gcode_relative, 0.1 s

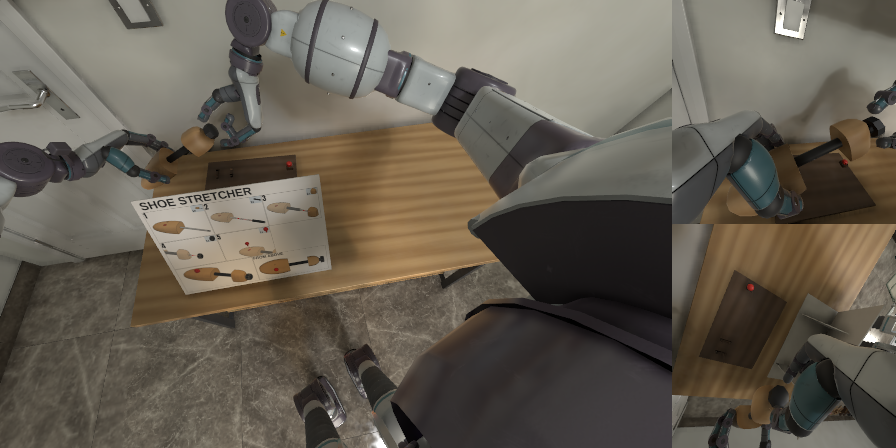R 699 -34 297, 28 86 -44, -54 -24 -81, 29, tips 22 24 153, 22 93 155, 9 55 93. L 755 130 209, -21 -61 -76, -95 33 0, 74, tips 23 -11 153, 30 -104 155, 6 -107 154. Base. Camera 129 -32 748, 39 -23 -89, -51 -86 0

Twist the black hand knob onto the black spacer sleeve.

T1 G91 G1 X0.2 Y-0.5 Z-0.4 A-4.0 B-10.5 C5.9 S29.1
T2 G91 G1 X0.0 Y0.0 Z0.0 A0.0 B0.0 C0.0 S59.3
